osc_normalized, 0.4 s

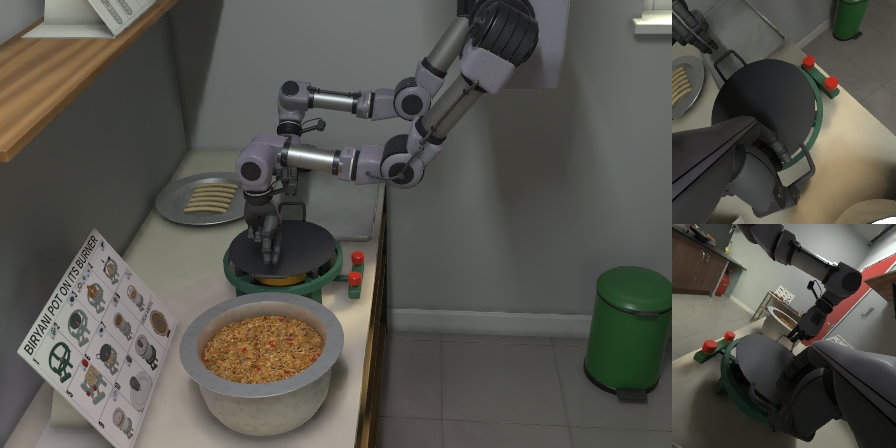R 521 -79 178, -1 26 -97, 1 97 26, 28, tips 15 25 124, 22 68 126, 5 68 125, -11 40 66, -27 38 59. L 521 245 173, -2 58 -82, 1 82 58, 27, tips 15 -26 124, 22 -68 125, 5 -68 125, -11 -40 66, -27 -37 59. Base. Camera 175 1686 1122, 12 -85 -51, -99 -11 -4

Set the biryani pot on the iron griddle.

[-0.008, -0.009, 0.189, -0.005, 0.042, -0.021, 0.30, 0.000, -0.017, -0.001, -0.001, 0.020, 0.001, 0.000, 0.020, -0.001, 0.000, 0.000, 0.000, 0.000, 0.000, 0.000, 0.009, -0.003, 0.218, 0.008, -0.015, 0.048, 0.29, -0.001, 0.021, 0.000, 0.000, -0.013, 0.000, 0.000, -0.015, 0.001, 0.000, 0.000, 0.000, 0.000, 0.000, 0.000, 0.000, 0.000, 0.000]
